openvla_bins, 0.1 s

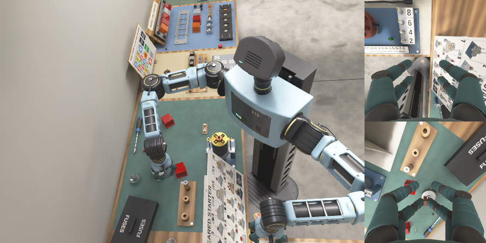R -75 224 1271, 14 59 79, -90 41 -14, 22, tips 19 -19 131, 19 19 131, -19 9 129, -19 -9 128. L 284 382 974, 15 58 80, -99 3 17, 50, tips 19 33 131, 19 -33 132, -19 -33 131, -19 34 131. Base. Camera 2124, -16 -58 -80

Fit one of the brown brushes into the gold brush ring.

140 120 116 128 126 125 50 128 128 128 128 128 128 128 128 128 128 128 128 128 128 128 128 128 128 115 128 128 128 128 128 128 128 128 128 128 128 128 128 128 128
